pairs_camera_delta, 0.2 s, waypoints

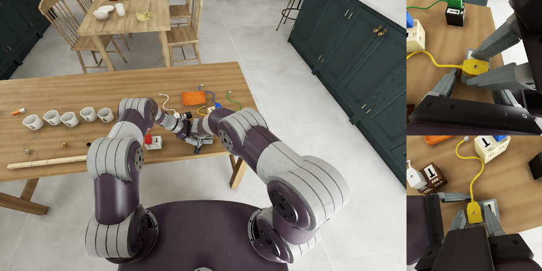R -8 -9 865, 0 10 100, 100 2 0, 45. L -22 7 894, 75 38 54, -1 83 -56, 76. Camera 765, 0 -56 -83

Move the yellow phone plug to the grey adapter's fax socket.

R: position x=+0 y=+0 z=+0 grip=-25 | L: position x=+0 y=+0 z=+0 rotation rx=-0.1 ry=-0.4 rz=+0.3 grip=-32
